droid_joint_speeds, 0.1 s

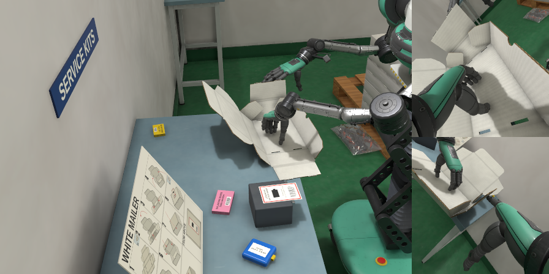R joints -9 26 1 119 43 -54 -19, 449 -208 923, 26 13 -95, 84 45 30, 96, tips 17 -31 114, 29 143 98, 4 154 102, -18 145 97, -38 123 85. L joints 55 30 -72 77 82 -49 -46, 512 38 867, 9 1 -100, -21 98 -1, 65, tips 13 -8 123, 20 -90 125, 4 -86 125, -13 -87 121, -28 -89 109. Torso joints 352. Base. Camera 710 1475 1830, 4 -83 -55, -100 0 -7

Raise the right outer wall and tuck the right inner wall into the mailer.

[0.02, -0.01, -0.02, 0.00, -0.03, -0.03, 0.03, 0.00, 0.000, 0.000, 0.000, 0.000, 0.000, 0.000, 0.000, 0.000, 0.000, 0.000, 0.000, 0.000, 0.000, 0.000, 0.000, 0.00, 0.01, 0.00, 0.01, 0.01, 0.00, -0.01, 0.35, 0.000, 0.000, 0.000, 0.000, 0.000, 0.000, 0.000, 0.000, 0.000, 0.000, 0.000, 0.000, 0.000, 0.000, 0.000, 0.000, 0.000, 0.000, 0.00]
